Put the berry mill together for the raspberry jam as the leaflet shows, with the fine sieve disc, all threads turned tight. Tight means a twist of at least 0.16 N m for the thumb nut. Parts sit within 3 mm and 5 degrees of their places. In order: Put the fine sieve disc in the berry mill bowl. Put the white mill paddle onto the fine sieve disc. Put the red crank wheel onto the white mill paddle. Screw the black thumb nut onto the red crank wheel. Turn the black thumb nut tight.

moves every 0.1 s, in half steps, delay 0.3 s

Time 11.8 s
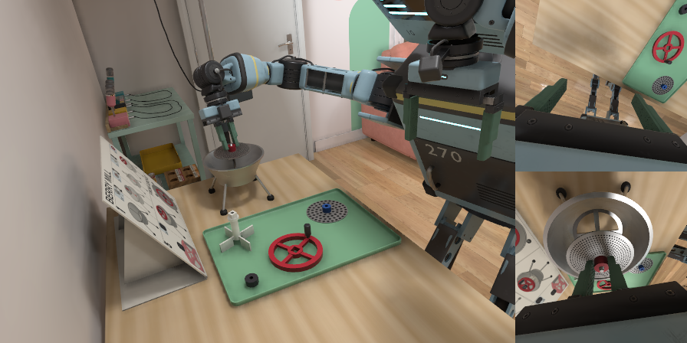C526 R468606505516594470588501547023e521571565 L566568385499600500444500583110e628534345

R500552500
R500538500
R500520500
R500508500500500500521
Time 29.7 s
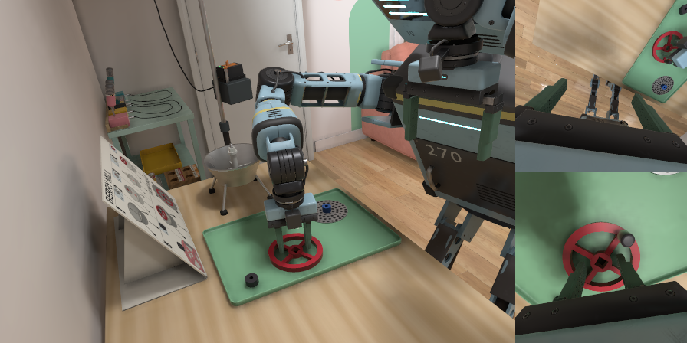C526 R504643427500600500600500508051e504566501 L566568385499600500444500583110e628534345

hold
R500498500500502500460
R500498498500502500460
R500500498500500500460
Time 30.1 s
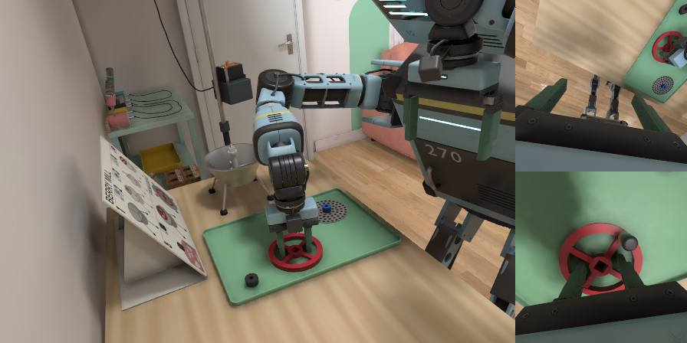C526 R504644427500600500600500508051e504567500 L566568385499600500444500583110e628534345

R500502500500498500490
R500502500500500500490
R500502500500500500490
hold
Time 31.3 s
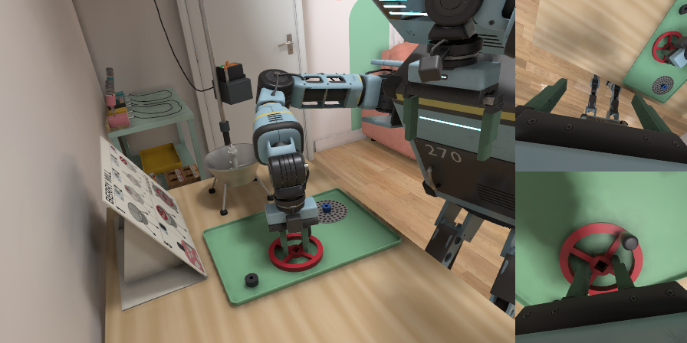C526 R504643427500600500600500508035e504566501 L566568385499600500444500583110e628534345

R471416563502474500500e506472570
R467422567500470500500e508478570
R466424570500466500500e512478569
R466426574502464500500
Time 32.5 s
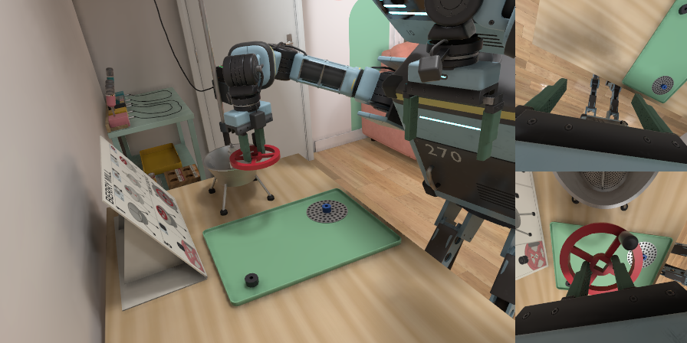C526 R485596468500600499574500567035e511555539 L566568385499600500444500583110e628534345

R455506595500472500500
R460528585502476500500
R468542569502480500500
R478540546500486500500
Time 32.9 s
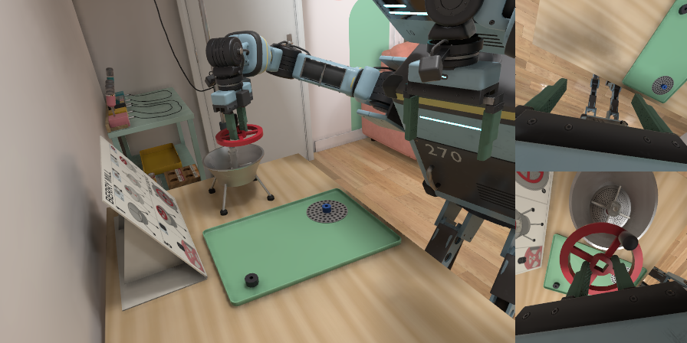C526 R474589491500600499552500586035e516559553 L566568385499600500444500583110e628534345

R489528524
R495514509500498502500
hold
hold
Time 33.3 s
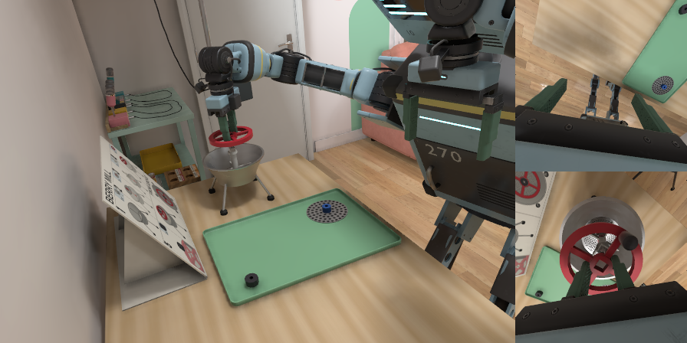C526 R469596504501600500541500591035e518564558 L566568385499600500444500583110e628534345

R500506500
R500514500
R500518502500498500500
R500520500
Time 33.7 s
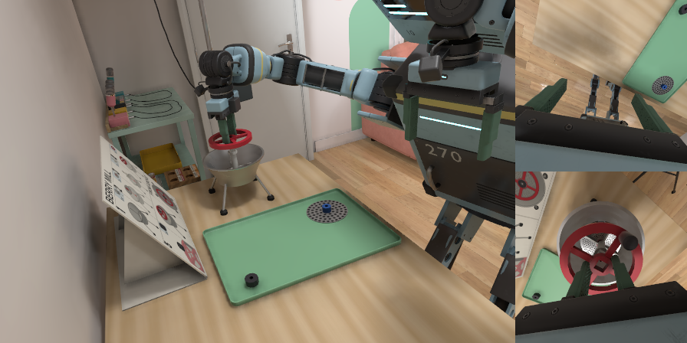C526 R468598505500600500540500592035e519565559 L566568385499600500444500583110e628534345

R500520500
R500518500
R500510500e505498505
hold
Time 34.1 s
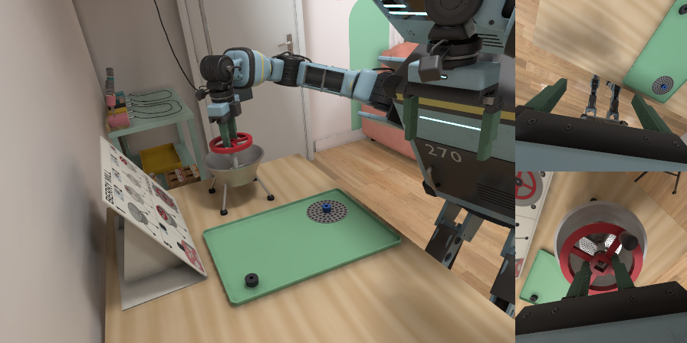C526 R468603505500600500539500592035e519567560 L566568385499600500444500583110e628534345

hold
hold
R500506500
R500512500
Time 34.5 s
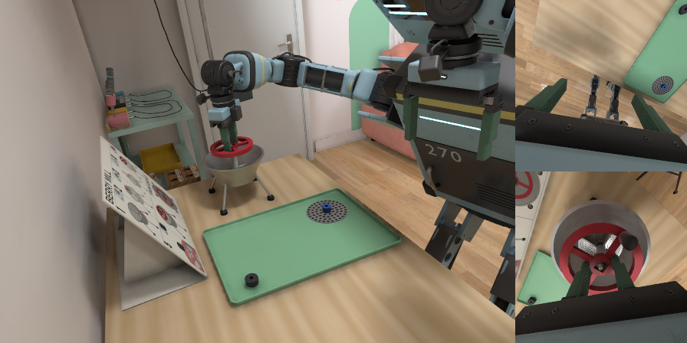C526 R468605506500600500539500592035e519567561 L566567385499600500444500583110e628534345

R500510500
R500506500500500500516
R500504500
hold
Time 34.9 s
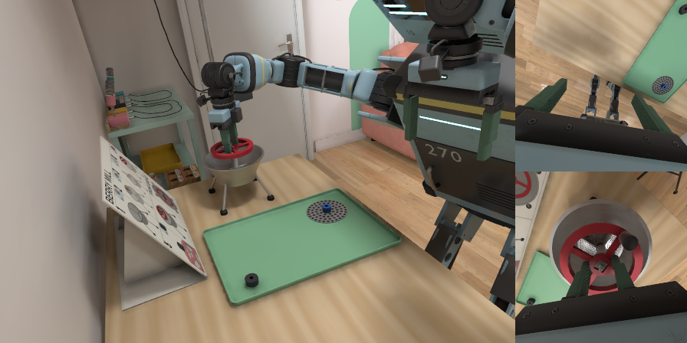C526 R468606505500600500539500592035e519567561 L566568385499600500444500583110e628534345

hold
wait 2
R500484500
R500466500500500500489
R499442496
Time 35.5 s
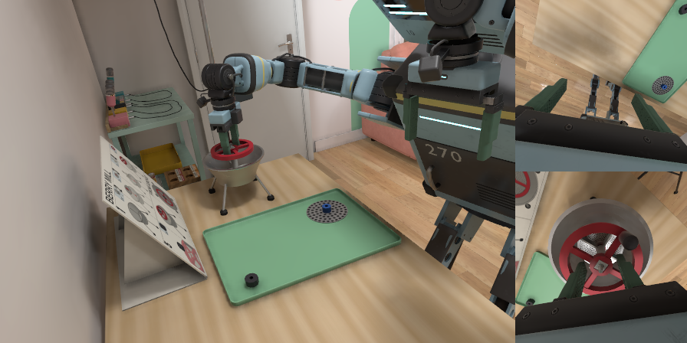C526 R468607505500600500539500592051e519568561 L566568385499600500444500583110e628534345

R500426488
R504428459500496500500
R508442432500492500500e483456450
R509464412500492500500e481456440
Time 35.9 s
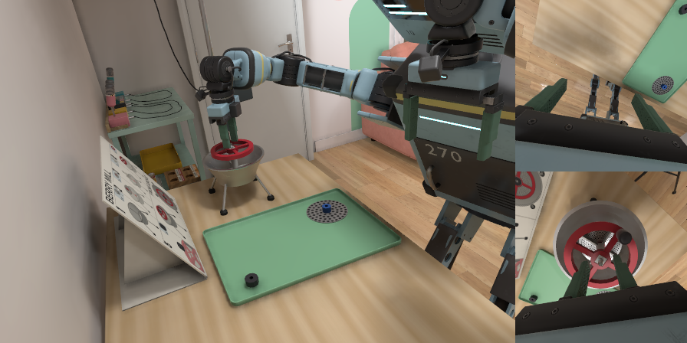C526 R468600505500600500539500592040e519566560 L566568385499600500444500583110e628534345

R510486402500492500500
R510508400500490500500
R511520399500488500500
R510530404500488500500
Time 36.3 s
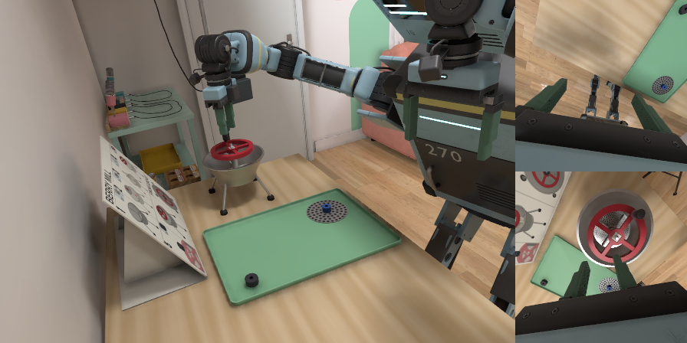C526 R469587492500600499535501594040e515557549 L566568385499600500444500583110e628534345

R510538405500488500500
R511544407498488500500e484502436
R509548410498488500500e488502435
R509552412500488500500
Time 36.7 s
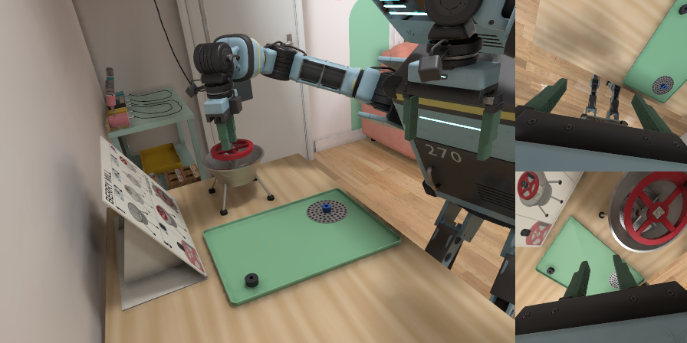C526 R472590470500600500527500596040e510554534 L566567385499600500444500583110e628534345

R510556414500488500500
R510556414498486500500
R510556416498488500500
R510558418500488502500
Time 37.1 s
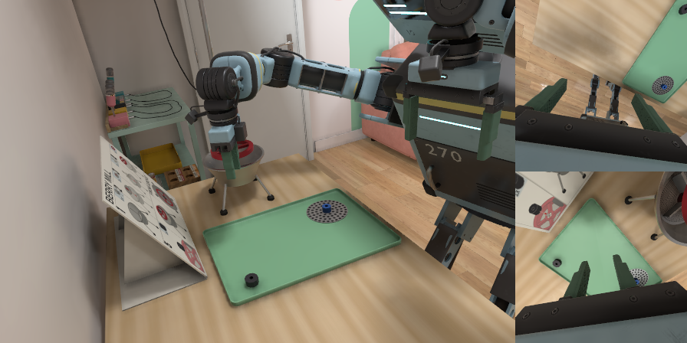C526 R474602447500600500517500599040e506557514 L566568385499600500444500583110e628534345

R508560418500488502500
R508558416498490500500
R508556416498492500500
R509552422500492500500
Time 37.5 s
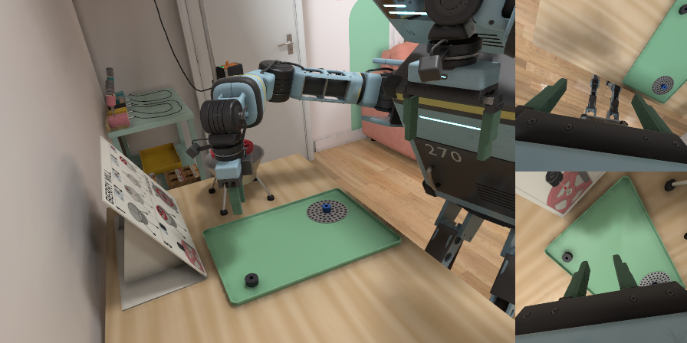C526 R476614431500600500508500600040e505561501 L566568385499600500444500583110e628534345

R510544430500494500500
R507528448
R504516469498498502500
R500506488
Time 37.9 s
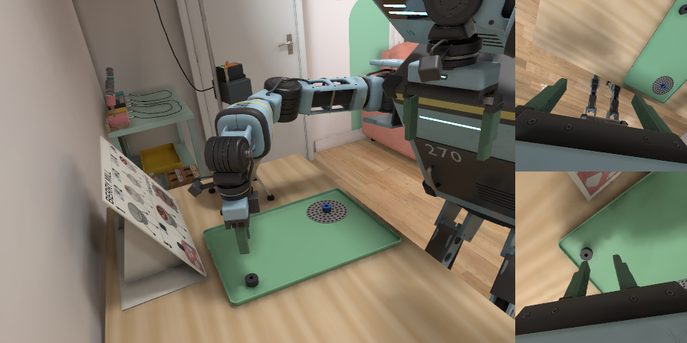C526 R477627410500600500501500600040e510571478 L566568385499600500444500583110e628534345

R500502498500500500500
hold
hold
hold
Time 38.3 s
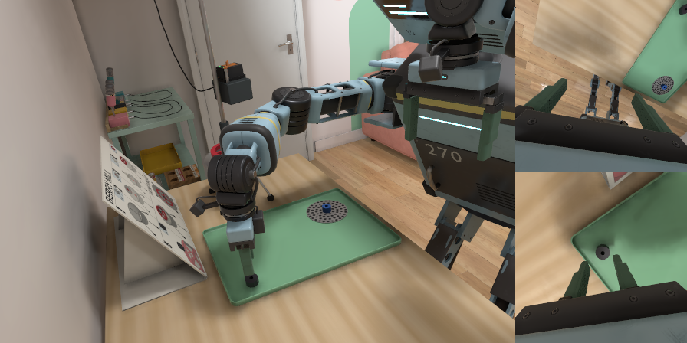C526 R478631404500600500499500600040e512573474 L566568385499600500444500583110e628534345

Re502488498
Re506476497
Re508474497
hold
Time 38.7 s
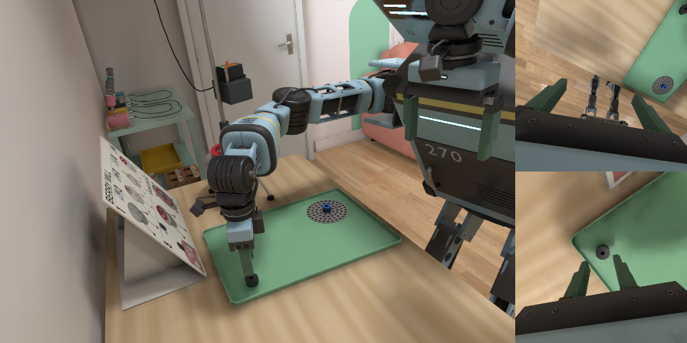C526 R478631404500600500500500600040e512573474 L566568385499600500444500583110e628534345

Re504490497
hold
hold
hold
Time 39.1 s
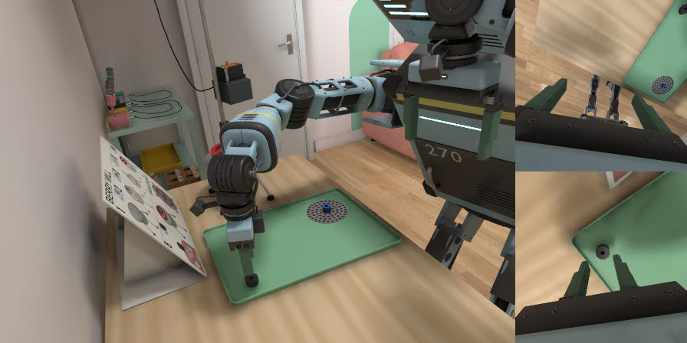C526 R478630404500600500499500600040e513568473 L566568385499600500444500583110e628534345

hold
R498502500
R498514502
R499528504
R499546506
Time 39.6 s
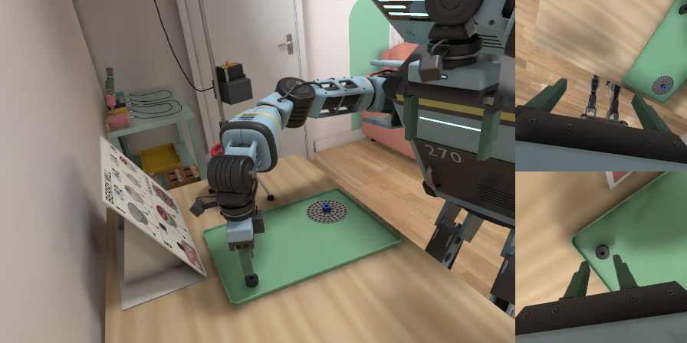C526 R478630404500600500500500600040e513567472 L566567385499600500444500583110e628534345

R501554504
R500544502
R500526500
R500512500
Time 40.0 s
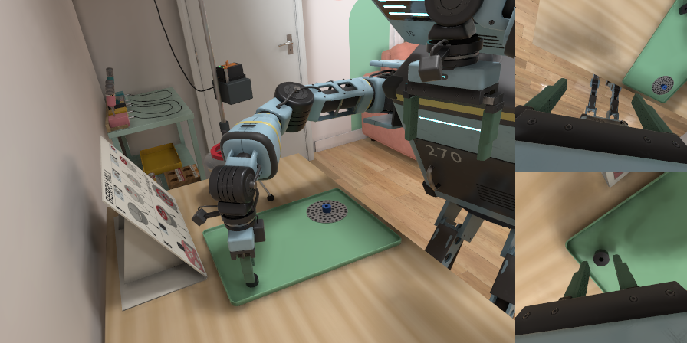C526 R478638405500600500500500600040e513570473 L566568385499600500444500583110e628534345

hold
hold
R500500498500500500460
hold
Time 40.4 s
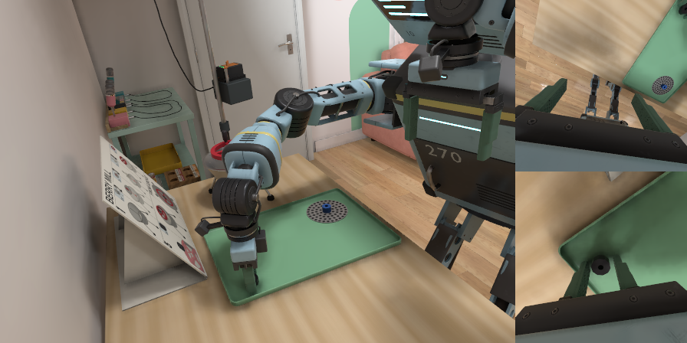C526 R478643405500600500500500600040e512574473 L566568385499600500444500583110e628534345

R500502500
hold
hold
hold
R500486502
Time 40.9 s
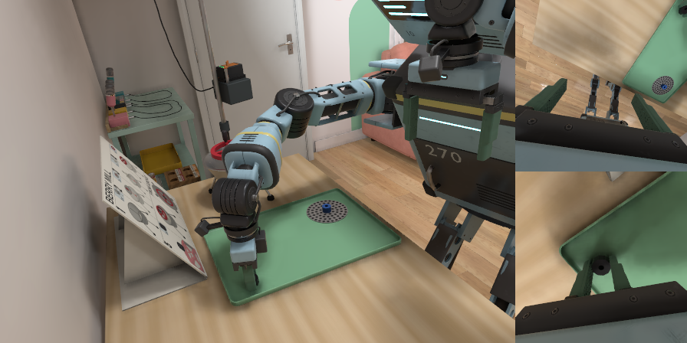C526 R478643405500600500500500600028e512574473 L566568385499600500444500583110e628534345

R499466504500498500500
R497440523500496500500
R496424545500494500500
R491422564500494500500
R489430576502492498500
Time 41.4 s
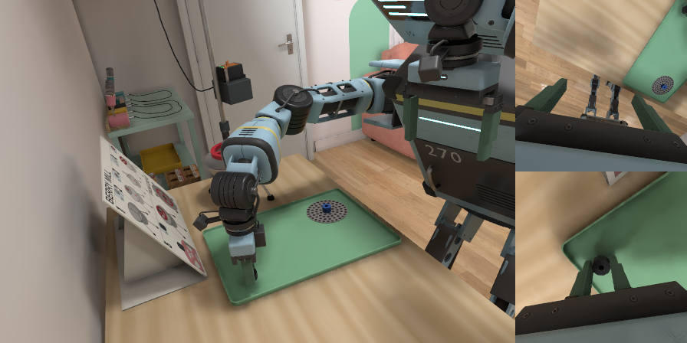C526 R478638406500600500499500600028e512572474 L566568385499600500444500583110e628534345

R490436584502490498500e488452583
R490438584500490498500
R490438586500490500500
R491442588502488500500
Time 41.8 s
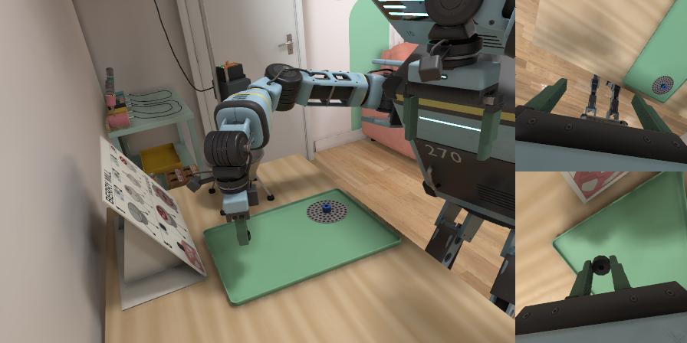C526 R476622421500600500493500600028e508561488 L566568385499600500444500583110e628534345

R489442589502488500500
R489446589502488498500
R489448591500488498500e511482577
R489450593500488500500e515484577
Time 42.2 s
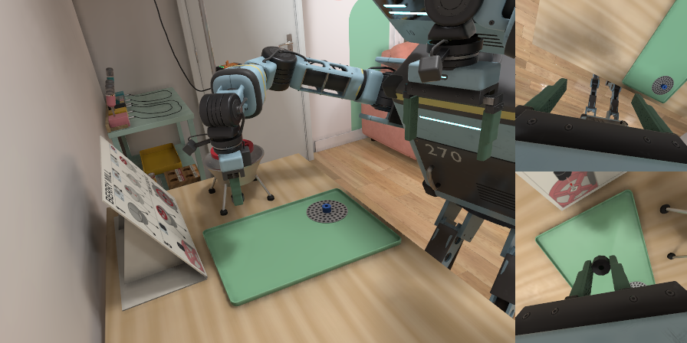C526 R474608440500600500484500599028e507553508 L566568385499600500444500583110e628534345

R490452595502490500500e517492574
R488458597502490500500e517500572
R486466599500490500500e519506574
R489476601500488500500e517520572
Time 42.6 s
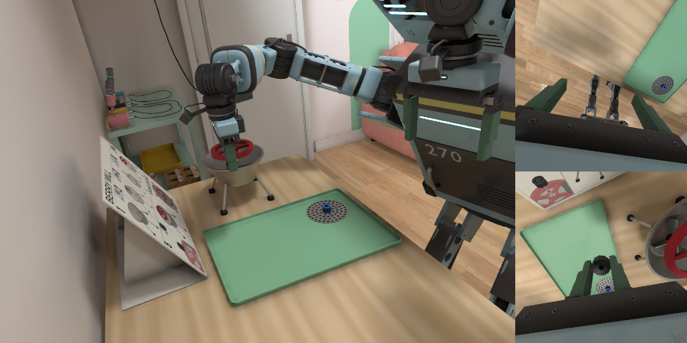C526 R472597461500600500475500597028e510549525 L566568385499600500444500583110e628534345

R489490603502490500500e514536571
R487504603502492500500e518536568
R489520593502494500500
R491530578500494500500
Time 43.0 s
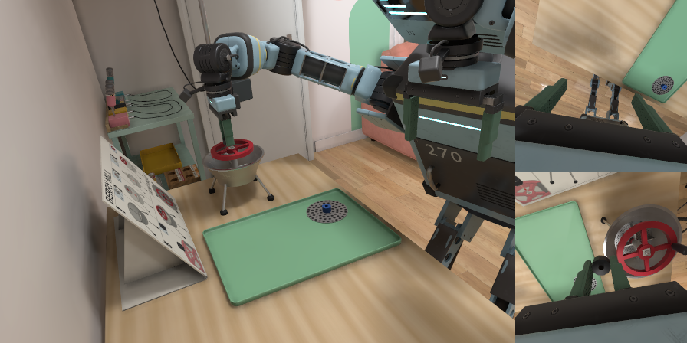C526 R469590483500600499467500594028e514552542 L566568385499600500444500583110e628534345

R494528553500496500500e509538535
R496520531
R498510512
hold
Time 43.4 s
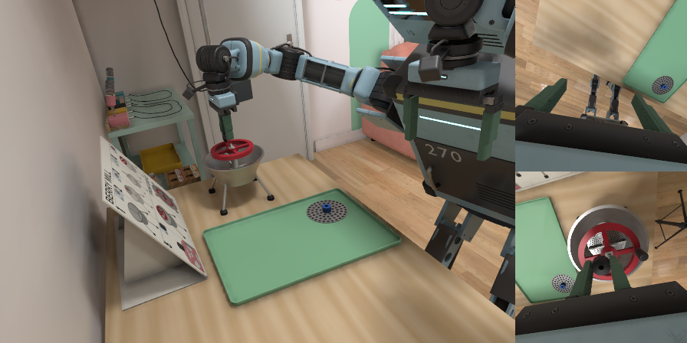C526 R467596504500600500462500593028e518562557 L566567385499600500444500583110e628534345

R500500500
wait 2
R502504500
R506510499
R504514499
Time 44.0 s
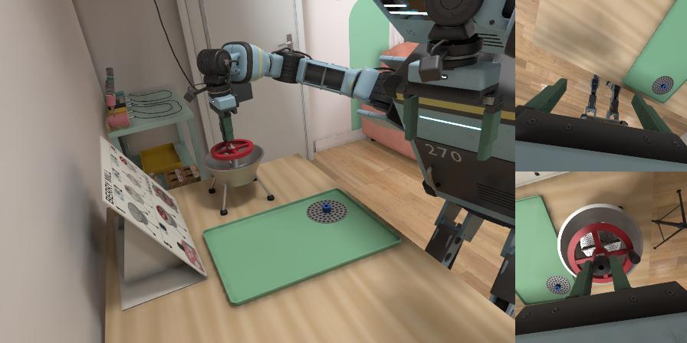C526 R467597505500600500462500593028e518563559 L566568385499600500444500583110e628534345

R502516500
R500516500
R500516500
hold
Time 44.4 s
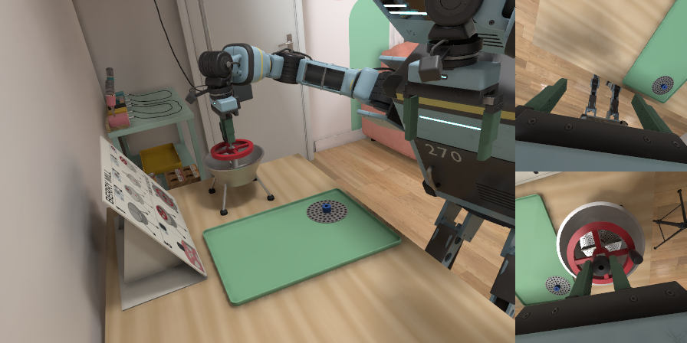C526 R468599505500600500462500593028e519565559 L566568385499600500444500583110e628534345

hold
hold
R500502500500548500500
R500504500500596500500
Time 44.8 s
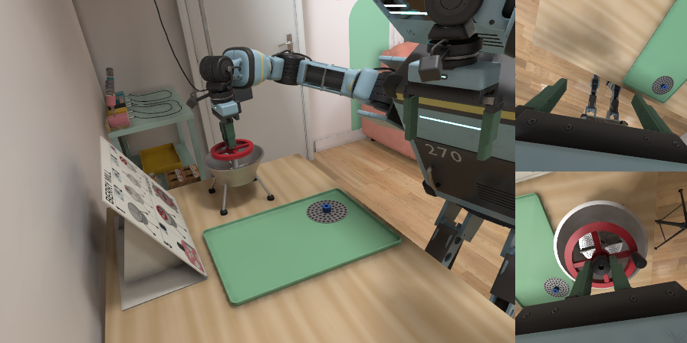C526 R468602505500600500462500593028e519565560 L566567385499600500444500583110e628534345

R500504500500612500500e502498502
R500504500500614500500
R500504500500616500500
R500504500500616502500e502494502
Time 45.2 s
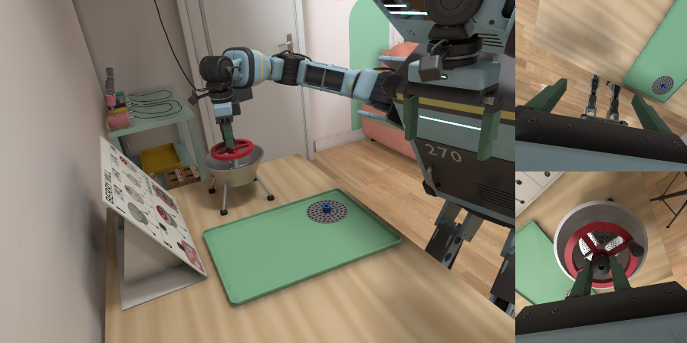C526 R468602505500600500507500600028e519566560 L566568385499600500444500583110e628534345

R500504500502614502500
R500504500502614500500
R500504500500614500500
R500504500500614500500e502496502
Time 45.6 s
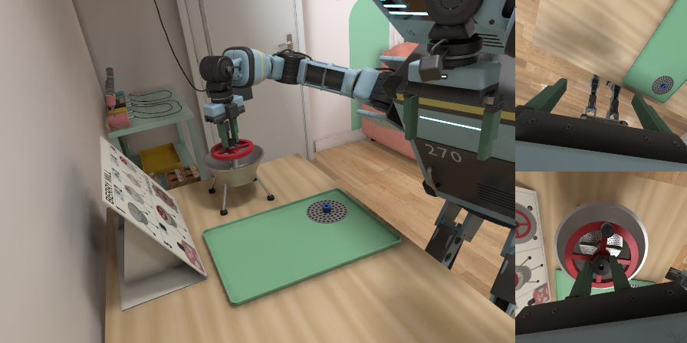C526 R468602505500600500581500559028e519565560 L566567385499600500444500583110e628534345

R500504500500614500500
R500504498502616502500
R500504498502616502500
R500504500500614502500e500494498
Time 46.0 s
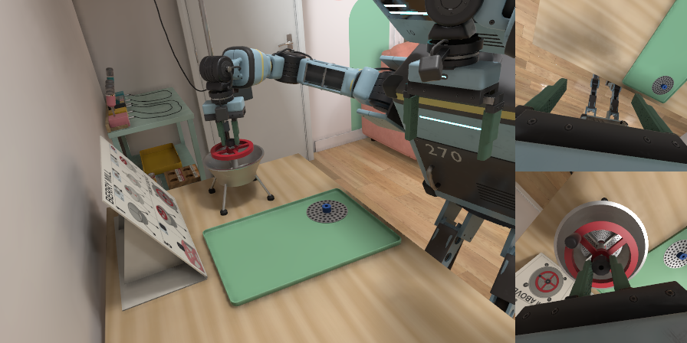C526 R468602505500600500594500467028e519564560 L566567385499600500444500583110e628534345

R500504500500614502500
R498504500500614502500
R498504498500612502500
R498504498502610502500
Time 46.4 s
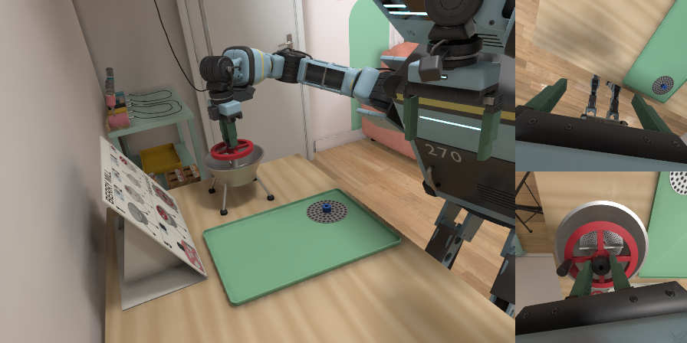C526 R468602505500600500545500411028e519563560 L566568385499600500444500583110e628534345

R498504500502612502500
R498504500502614502500
R498504500500614500500
R498504500500614500500
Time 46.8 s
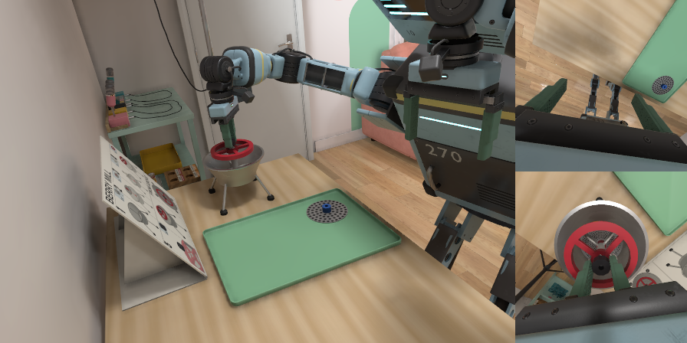C526 R468602505500600500454500411028e519564560 L566567385499600500444500583110e628534345

R498504500502614500500e500496498
R498504500502610500510
R498502500502572500500
R498502500500526500500
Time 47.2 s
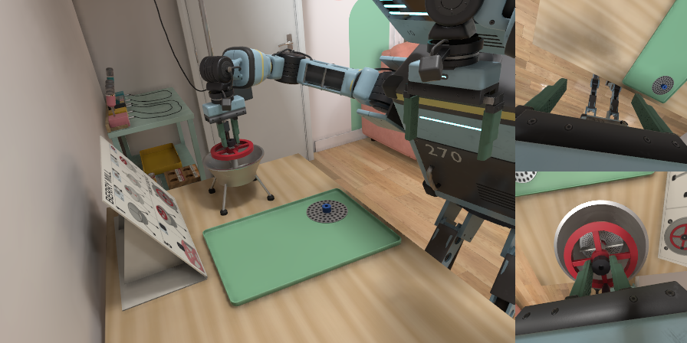C526 R468602505500600500403500478028e519564560 L566567385499600500444500583110e628534345

R500500500500504502500
R502500500500496500500
R500498500500456500500
R500500500500412500500
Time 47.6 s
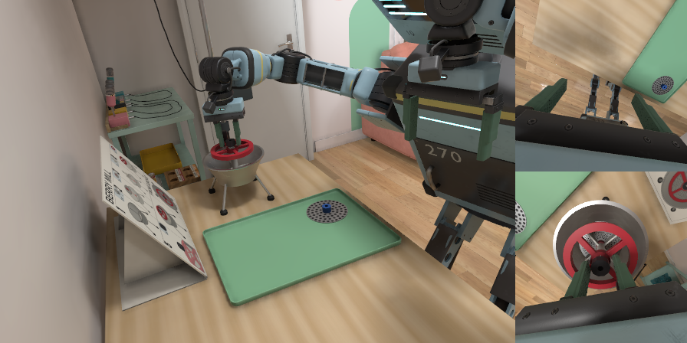C526 R468602505500600500400500509038e519564560 L566568385499600500444500583110e628534345

R500500500500392498500
R500500500500388498500
R500500500500386500500
R500502502500386500500
